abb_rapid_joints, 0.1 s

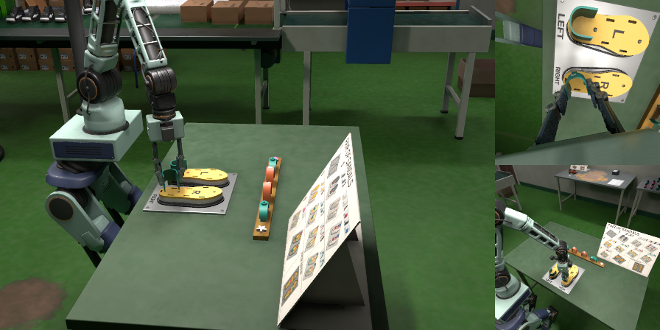R joints 21 15 -22 128 9 38 16, 303 -239 908, 0 0 -100, 92 40 0, 42. Torso joints 328. Base. Camera 719 -1611 1616, -12 89 -43, 99 13 -3
MoveAbsJ [21.0,15.1,-22.2,128.1,9.3,38.2,16.4], vmax, fine, tool0;
g_MoveTo 42.2;
Set_torso [327.6];
Set_base [0.0,0.0,0.0];

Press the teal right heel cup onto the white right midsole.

MoveAbsJ [24.8,14.7,-18.0,128.0,7.5,38.2,-3.4], vmax, fine, tool0;
g_MoveTo 33.0;
